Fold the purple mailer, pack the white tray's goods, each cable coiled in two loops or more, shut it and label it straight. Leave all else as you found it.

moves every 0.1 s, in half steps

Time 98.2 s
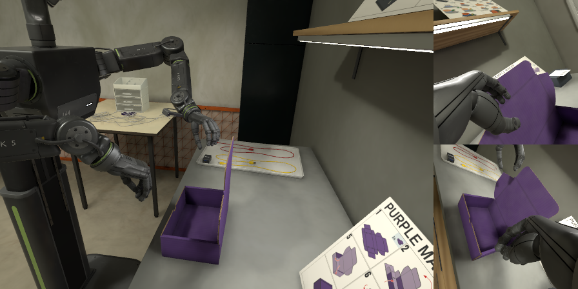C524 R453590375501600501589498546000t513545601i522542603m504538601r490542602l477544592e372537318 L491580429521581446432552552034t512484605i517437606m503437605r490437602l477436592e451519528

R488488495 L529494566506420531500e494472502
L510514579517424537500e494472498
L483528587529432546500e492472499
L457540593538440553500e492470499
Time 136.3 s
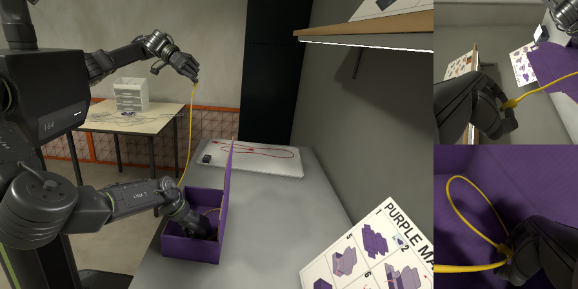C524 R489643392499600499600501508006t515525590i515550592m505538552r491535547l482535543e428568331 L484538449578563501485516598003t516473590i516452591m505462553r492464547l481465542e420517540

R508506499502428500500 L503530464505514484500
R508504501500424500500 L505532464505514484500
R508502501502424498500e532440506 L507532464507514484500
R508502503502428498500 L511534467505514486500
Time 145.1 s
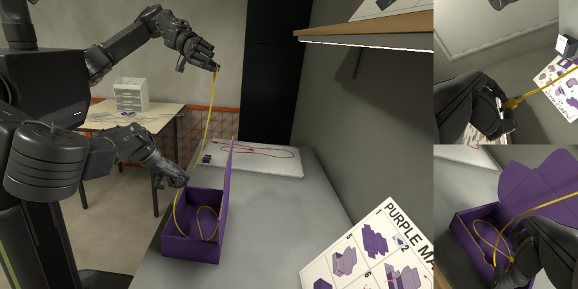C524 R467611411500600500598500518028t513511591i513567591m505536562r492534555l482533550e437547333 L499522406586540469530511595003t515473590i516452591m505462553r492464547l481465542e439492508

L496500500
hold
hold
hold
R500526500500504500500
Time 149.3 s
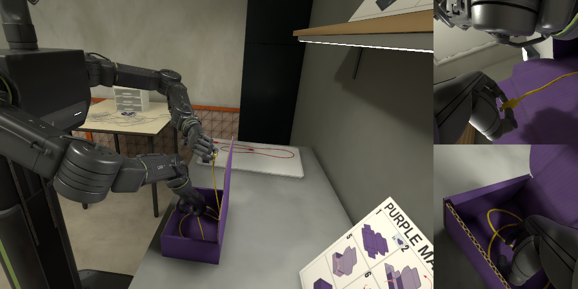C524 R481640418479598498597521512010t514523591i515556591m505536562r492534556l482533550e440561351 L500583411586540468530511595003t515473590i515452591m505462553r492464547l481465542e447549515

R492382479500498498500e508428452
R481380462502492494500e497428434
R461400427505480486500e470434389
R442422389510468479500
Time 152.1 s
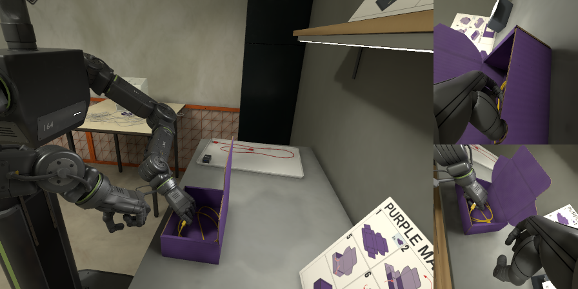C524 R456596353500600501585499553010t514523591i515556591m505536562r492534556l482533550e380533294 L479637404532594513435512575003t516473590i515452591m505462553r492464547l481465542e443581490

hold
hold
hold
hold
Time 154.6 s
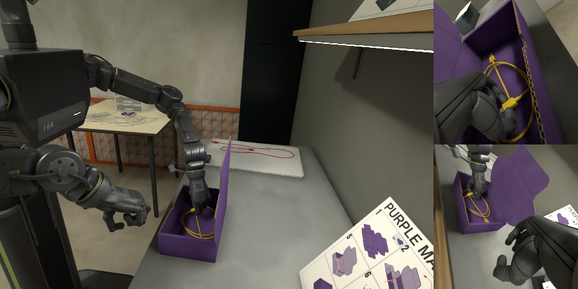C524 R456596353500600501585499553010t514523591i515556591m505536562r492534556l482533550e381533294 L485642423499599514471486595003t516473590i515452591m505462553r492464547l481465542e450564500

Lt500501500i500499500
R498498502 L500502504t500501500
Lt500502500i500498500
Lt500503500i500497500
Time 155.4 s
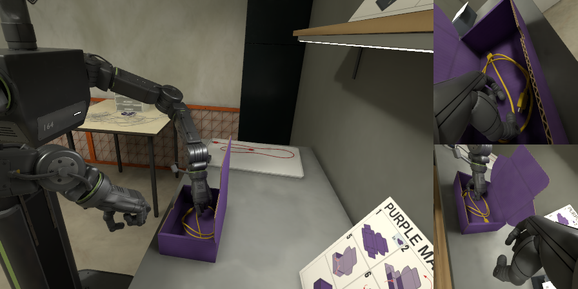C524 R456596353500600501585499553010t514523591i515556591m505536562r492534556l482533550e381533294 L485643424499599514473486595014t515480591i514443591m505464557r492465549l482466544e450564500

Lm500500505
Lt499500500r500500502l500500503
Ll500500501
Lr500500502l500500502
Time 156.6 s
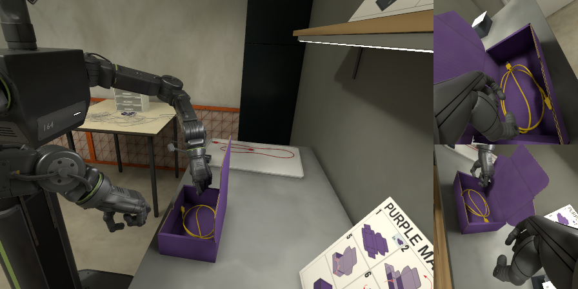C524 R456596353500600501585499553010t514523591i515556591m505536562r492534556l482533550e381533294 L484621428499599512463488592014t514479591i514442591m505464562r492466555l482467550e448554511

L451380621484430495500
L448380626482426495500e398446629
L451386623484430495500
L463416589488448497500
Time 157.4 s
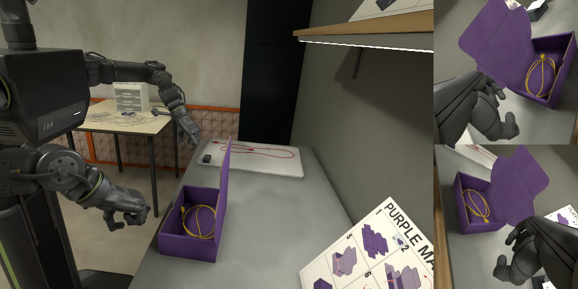C524 R456596354500600501585499553010t514523591i515556591m505536562r492534556l482533550e381533294 L474596453500600500422500563014t514479591i514442591m505464562r492466555l482467550e427543537

hold
hold
hold
Rt500499501i500501502m500500501
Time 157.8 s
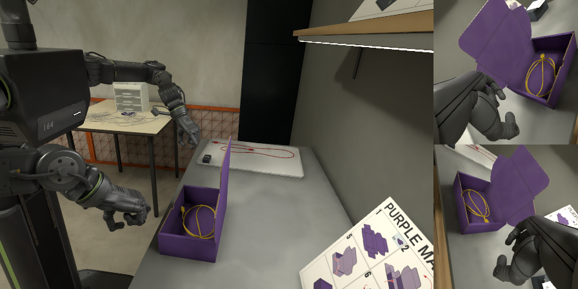C524 R456596354500600501585499553010t514523591i515556591m505536562r492534556l482533550e381533294 L474596453500600500422500563014t514479591i514442591m505464562r492466555l482467550e427543537

Rt501494507i499508509m500501509r500500502
Rt500485512i500520513m499508526r499502522l501498512
Rt501473511i501526510m498532539r498523543l499508532
Rt499475506i503522503m499550531r498547542l495536539
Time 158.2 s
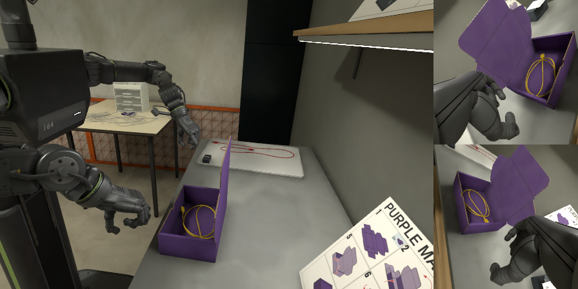C524 R456596354500600501585499553040t515508603i514576605m504545590r491536580l483531565e381533294 L474596453500600500422500563014t514479591i514442591m505464562r492466555l482467550e427543537

Rt499482501i503511500m499544515r499548523l493554522
Rt498492499m500524502r500530504l495545503
Ri501502500m500508500r500512499l500519496
Rr500509499l501506497
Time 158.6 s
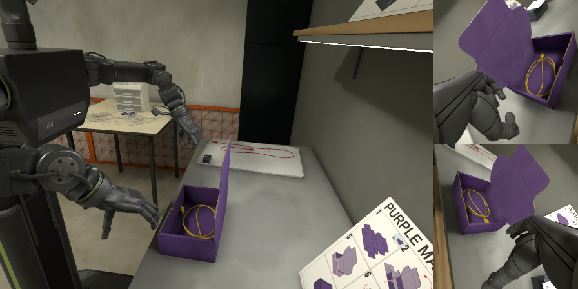C524 R456596354500600501585499553081t513490603i517588605m503588605r490583603l476584588e381533294 L474596453500600500422500563014t514479591i514442591m505464562r492466555l482467550e427543537

Rm500501500l500504498
R512494523500516502500t500505501i500495501m500494500r500495499l500498501 L508490523500498500500
R541484563504546504500t500510501i500489501m500488500r500489499l500493503 L526476558
R568474603506572504500t500514501i500490500m500489500r500490499 L545462594500496500500
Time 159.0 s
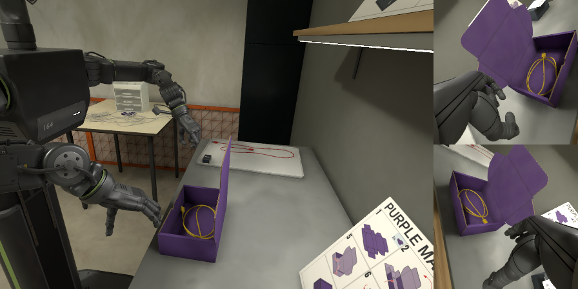C524 R458595356499600501589501546075t513495604i517581607m503583606r490582602l477582589e386532295 L476595456500600500422500562014t514479591i514442591m505464562r492466555l482467550e425542539

R585468629508590505500t500512500m500489500r500490500l500494503 L555454617498496500500
R592464641510596503500t500511500i501494499m500488500r500487500l500491502 L548458606498496500500
R593464643512600501500t500511500i501490500m500488500r500488500l500490502e698470635 L531472571
R575470622510584499500t500505500i500489500m500495500r500495500e660462635
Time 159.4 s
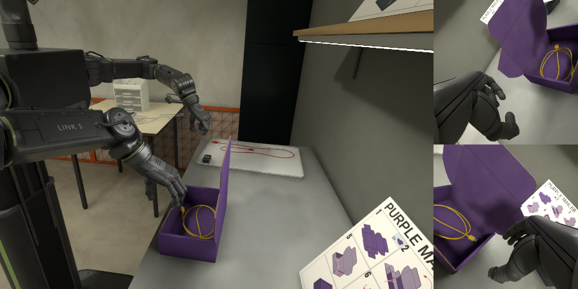C524 R472591377496600506600504498047t513510605i518570606m503568606r490567602l477571592e416529308 L484589472500600500421500561014t514479591i514442591m505464562r492466555l482467550e417538544

R546478578506556498500t500503500i500495500m500495500r500496500l500496500
R521488538t500503500i500496500l500496500 L498496502
Rl500496500
Rt500501500
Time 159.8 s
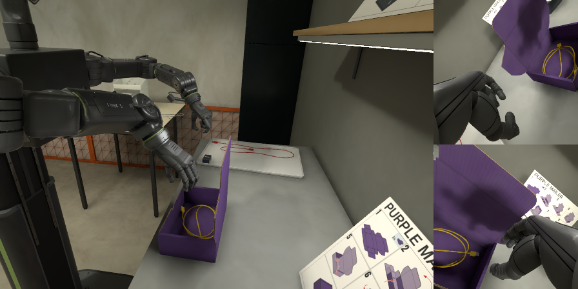C524 R478588387498600509597504474037t513514605i518563606m503563606r490564602l477566592e428525320 L484588474500600500420500561014t514479591i514442591m505464562r492466555l482467550e416538544

Rt500506499i500496499m500497499
Rt500502500i500500499m500499500
Ri500501500
Rm500501500
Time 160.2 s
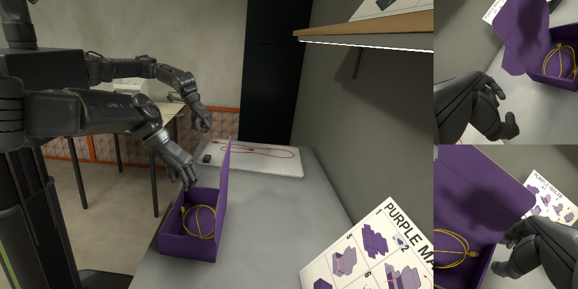C524 R478588387499600509596504474033t513517605i518562605m503562605r490563602l477565592e429525320 L484588473500600500420500561014t514479591i514442591m505464562r492466555l482467550e416538544

R496500496 L498500496
hold
hold
hold
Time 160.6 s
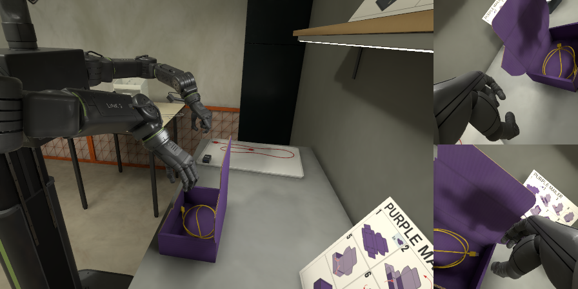C524 R478588387499600509596504474034t513516605i518563605m503563605r490563602l477565592e428525320 L484588473500600500420500561014t514479591i514442591m505464562r492466555l482467550e417538544

hold
hold
B500503499
B499509496
B498517493
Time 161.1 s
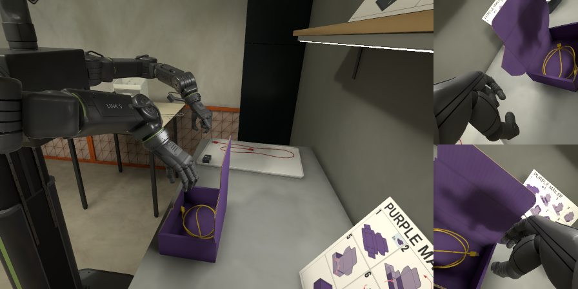C524 R478589387499600510596504473034t513516605i518563605m503563605r490563602l477565592e428525321 L485588473500600500421500561014t514479591i514442591m505464562r492466555l482467550e417538545

B497524491
B496530489
B496535486
B495540484
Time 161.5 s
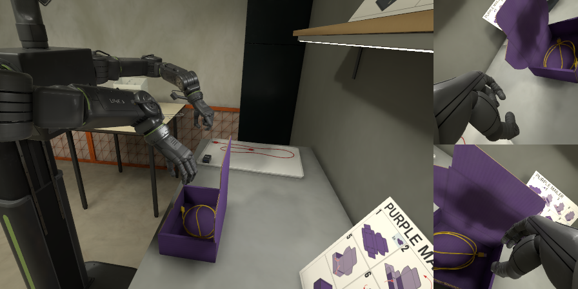C524 R477588396499600510595504470034t513516605i518563605m503563605r490563602l477565592e424525331 L486588482500600500423500564014t514479591i514442591m505464562r492466555l482467550e422538556

L498498500 B495546482
B495551480
B494555478
B493558477
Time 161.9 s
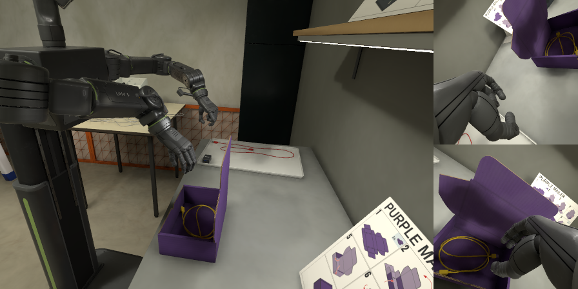C524 R475588411500600510593504464034t513516605i518563605m503563605r490563602l477565592e419525350 L490588496500600500427500568014t514479591i514442591m505464562r492466555l482467550e430538574

R498498502 B493561476
B494563475
B494565474
B493566474
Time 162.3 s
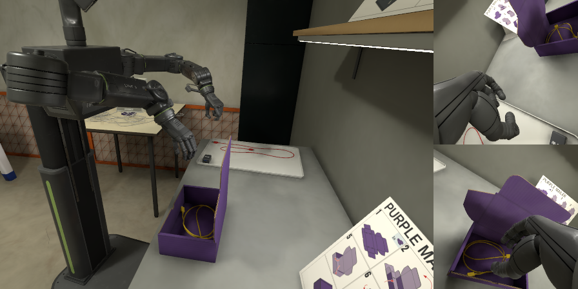C524 R475588430501600510590504457034t513516605i518563605m503563605r490563602l477565592e414525373 L496588514500600500432500574014t514479591i514442591m505464562r492466555l482467550e442538596

B493566474
B493565474
B493564475
B493562476
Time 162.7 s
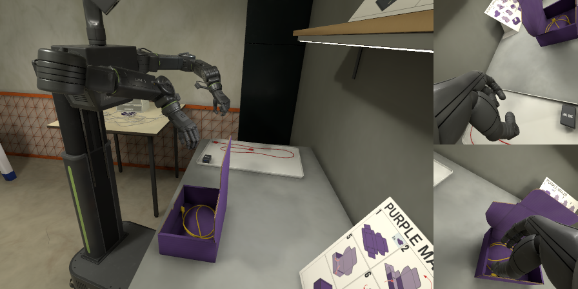C524 R476588450501600509587504450034t513516605i518563605m503563605r490563602l477565592e411525398 L504588532500600500438500579014t514479591i514442591m505464562r492466555l482467550e456538618

B494559477
B494556478
B494552479
B495547481
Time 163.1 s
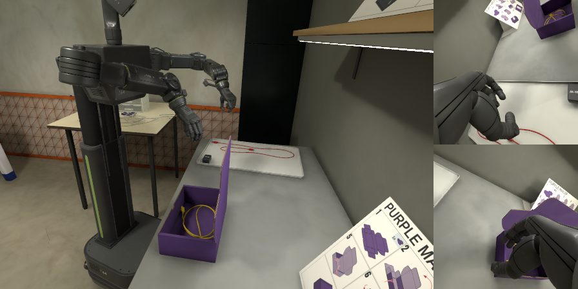C524 R478588467502600509583504445034t513516605i518563605m503563605r490563602l477565592e409525419 L512588547500600500444500583014t514479591i514442591m505464562r492466555l482467550e470538636

B496542483
B496538485
B496532487
B497525490
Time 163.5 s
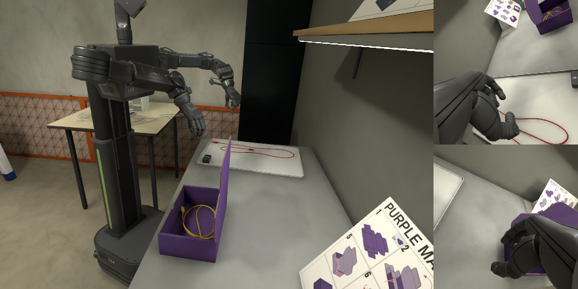C524 R480588479502600509580504441034t513516605i518563605m503563605r490563602l477565592e409525434 L518588557500600500448500585014t514479591i514442591m505464562r492466555l482467550e480538647

B498518493
B498512495
B499506498
hold
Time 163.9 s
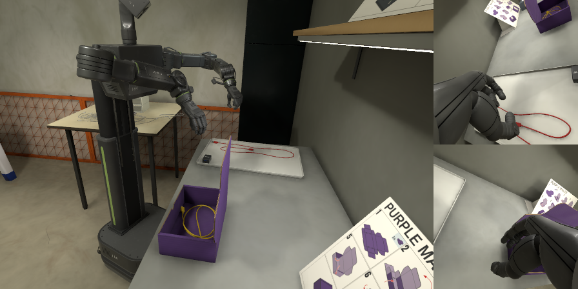C524 R481588482502600509579504439034t513516605i518563605m503563605r490563602l477565592e409525439 L519588560500600500449500586014t514479591i514442591m505464562r492466555l482467550e484538651

hold
hold
hold
hold
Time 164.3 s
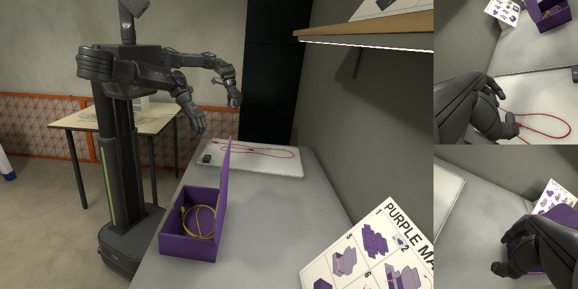C524 R481588482502600509580504440034t513516605i518563605m503563605r490563602l477565592e410525439 L519588560500600500449500586014t514479591i514442591m505464562r492466555l482467550e483538651

Li500499501
Lt500503505i499494507m500500507r500501502
Lt500514512i500483513m499491526r500502515l501502509
Lt500523513i501475511m498468539r498487539l500496528
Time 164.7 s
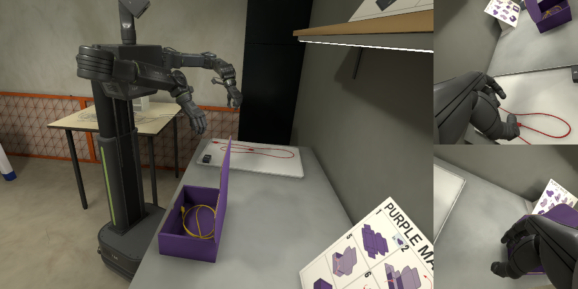C524 R481588482502600509580504440034t513516605i518563605m503563605r490563602l477565592e410525439 L519588560500600500449500586022t514484597i513434600m505463572r492468560l482468552e483538651

Lt501527507i503478505m499450533r497458544l497471539
Lt499518501i503487500m499456516r497447529l492448526
Li503495499r500461509l494455509
Lr501482499l498474496
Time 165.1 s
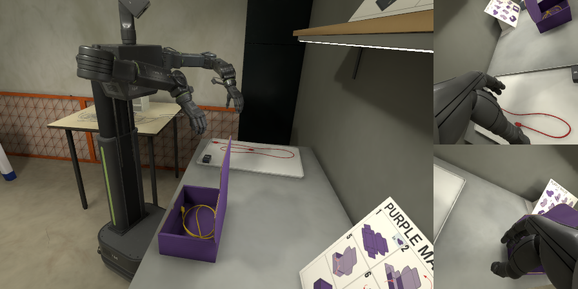C524 R481588482502600509580504440034t513516605i518563605m503563605r490563602l477565592e410525439 L519588560500600500449500586080t514510604i517412604m503413605r489419604l476423591e483538651

Lr501491498l500489495
R501508514500490500500e510500505 L494504504500504500500t499496501i500508501m500505500r500502499l501510503
R510530551502464498500e523504512 L485522513500514500500t499490501i500514501m500511500r500509499l500512504
R520554586504438498500e539520519 L476538522498524500500t499487501i500515501m500512500r500512500l500512502
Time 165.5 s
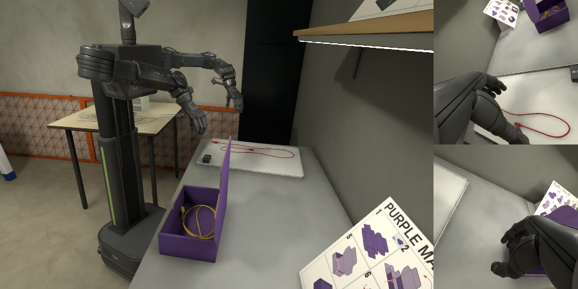C524 R482590485502600510583504444034t513516605i518563605m503563605r490563602l477565592e411525440 L519589560500600500451500587075t513506604i518419605m503416605r490418602l477427592e483538652

R526570612506422498500e550534526 L470550530498530500500t500488500i500513500m500512500r500512500l500510500
R529576623506414498500e560544535 L468554532498532500500t500489500i500512500m500512500r500512500
R531578627506410496500e567544543 L466556531498532500500t500489500i500512500m500512500r500512500l500501499e481502519
R527568614506420496500e561540541 L466556531498534500500t500489500i500505500m500512500r500511500l500503499
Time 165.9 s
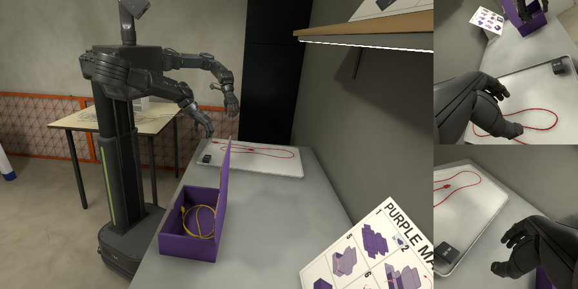C524 R487601503497599512599505485034t513516605i518563605m503563605r490563602l477565592e420530445 L514598565500600499467501594044t512491605i518436605m503432605r490433602l477436592e479539655

R516546577506444496500e542526531 L466556531498534500500t500490500i500505500m500505500r500505500l500503500
L466556531498534502500t500497500m500505500r500504500
R499510516 L464556531498534502500t500496500
L464554531498534500500t500496499i500502500
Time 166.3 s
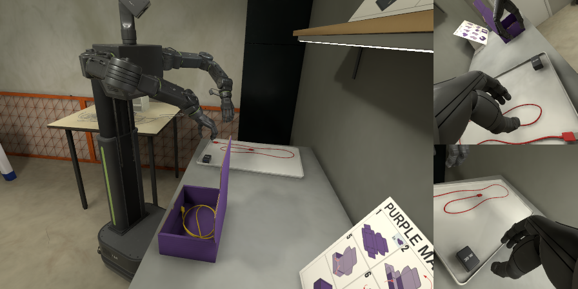C524 R489607513495599513600504509034t513516605i518563605m503563605r490563602l477565592e425533449 L509607570499600498485502599030t512483605i518440605m503440605r490440602l477439592e477539658

L466556531498534500500t500499500i500501500
L468556532500534500500t500499500
L468556532498534500500
L466556531498534500500
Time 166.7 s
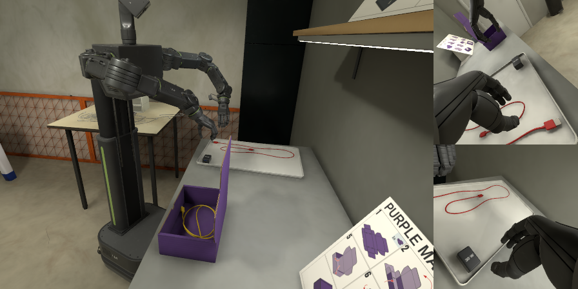C524 R489608513495599514599503510034t513516605i518563605m503563605r490563602l477565592e425534449 L504616576498600497503503600027t512481605i518441605m503441605r490440602l477439592e476541658

L466556531498534500500
L470550528500530500500
L479532518500520500500
L487516509
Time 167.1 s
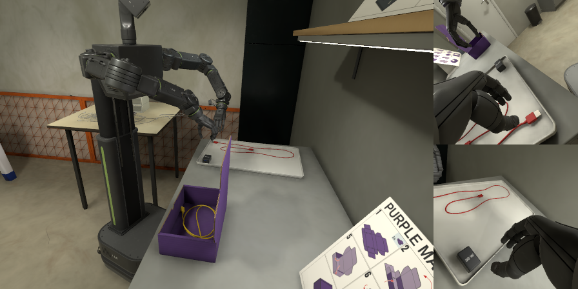C524 R489608513495599514599503510034t513516605i518563605m503563605r490563602l477565592e425534449 L500624580498600497520504598027t513480605i518441605m503441605r490440602l477439592e476543658

hold
L496500502500502500500
hold
L498498500
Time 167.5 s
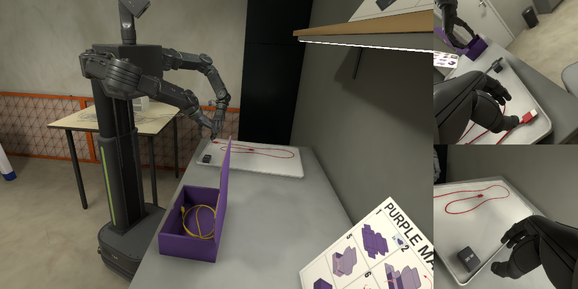C524 R489608513495599514599503510034t513516605i518563605m503563605r490563602l477565592e425534449 L499625581497600497522504598027t513480605i518441605m503441605r490440602l477439592e476543658

hold
L498510500500498500500
L498540500500496500500
L498566500500492500500
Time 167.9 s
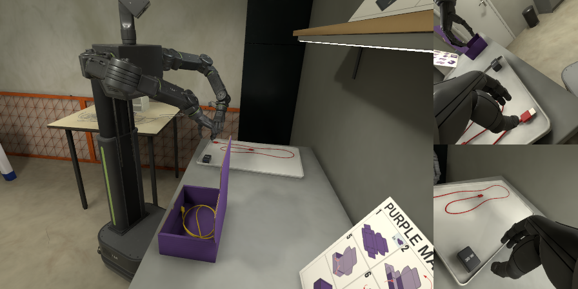C524 R489607513495599514599503510034t513516605i518563605m503563605r490563602l477565592e425534449 L499629581497600496520504598027t513480605i518441605m503441605r490440602l477439592e476543658

L498580500500492500500
L498576500500492498500
L498566500
L498550500t500495500i500505500m500505500r500505500l500504500
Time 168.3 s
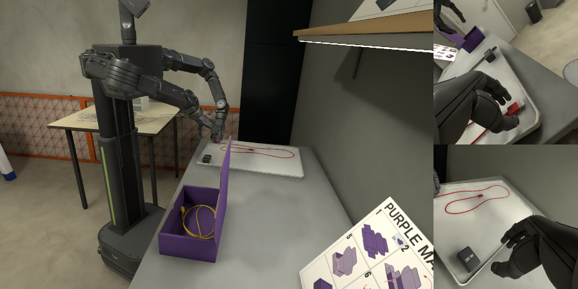C524 R489608513495599514599503510034t513516605i518563605m503563605r490563602l477565592e425534449 L499641581497600496517504599026t513480605i518442605m503441605r490441602l477439592e479549654

L496530500
Lt500495500i500505500m500505500r500505500l500505500
Lt500495500i500505500m500505500r500505500l500505500
Li500505500m500505500r500505500l500506500
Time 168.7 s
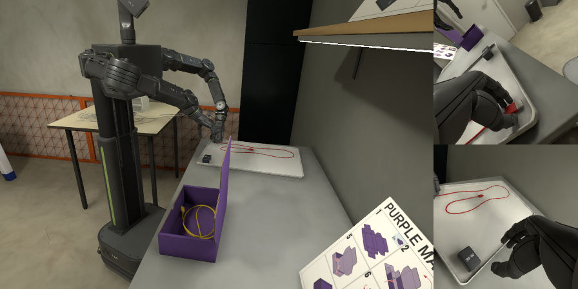C524 R488607513496599514599503510034t513516605i518563605m503563605r490563602l477565592e425534449 L499642581498600497516503599016t512477605i518448606m503448605r490448602l477446592e479550653

Lt501495500i500506500m500505500r500505500l500506500
Lt500494500i500506500m500506500r500505500l500506500
Lt500497499i500502499m500501499r500506500l500506500
Lt500492498i500503498m500501499
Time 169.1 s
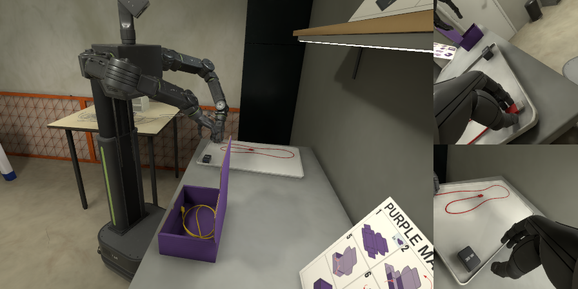C524 R489608513495599514599503510034t513516605i518563605m503563605r490563602l477565592e425534449 L499642581498600497516503599013t513477605i518452606m503451606r490454602l476453592e479550653

Lt501487496i500505497m500502498
R500498500 Lt501485496i499506498
hold
hold
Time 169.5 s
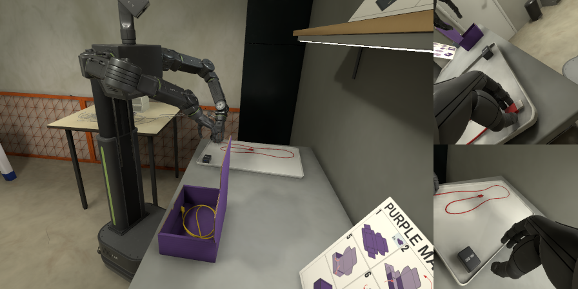C524 R489607513495599514599503510034t513516605i518563605m503563605r490563602l477565592e425534449 L500642581498600497516503599012t513476604i517452605m503451605r490456602l477454592e479550653

Lm501503499
Lr500501500
hold
L496506496498498502500
L495494492498494502500
L495488486498484500500
